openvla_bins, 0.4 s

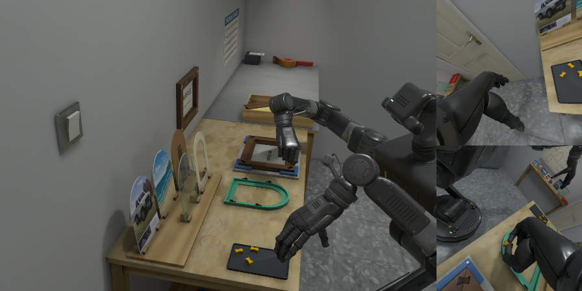R 261 66 1499, -1 89 45, 17 44 -88, 0, tips 17 35 106, 19 55 109, 6 45 63, -10 42 56, -22 42 51. L 192 231 940, -3 90 43, 96 -9 25, 96, tips 15 12 123, 21 -106 124, 4 -106 125, -13 -107 122, -28 -104 102. Base. Camera 804, 3 -90 -43

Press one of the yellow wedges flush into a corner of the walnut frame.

143 128 199 129 71 96 0 128 128 128 128 128 128 128 128 128 128 128 128 128 128 128 128 128 128 127 128 128 255 128 128 128 128 128 128 128 128 128 128 128 128 128 128 128 128 128 128
